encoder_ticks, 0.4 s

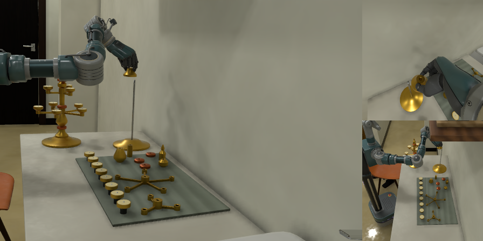R joints 93 46 -66 92 43 -109 116, 653 -280 357, 49 10 -86, 20 -98 0, 13, tips 16 26 124, 16 64 125, 6 45 63, -10 43 56, -22 42 51. Torso joints 630. Base. Camera -601 -1403 495, 81 55 -20, 57 -82 7
3102,2569,1297,3097,2539,811,3370,13,16,26,124,16,64,125,6,45,63,-10,43,56,-22,42,51,630,0,0,2048

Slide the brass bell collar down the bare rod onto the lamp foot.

3101,2554,1294,3073,2530,823,3365,0,19,47,118,19,43,118,6,45,63,-10,43,56,-21,41,51,630,0,0,2048
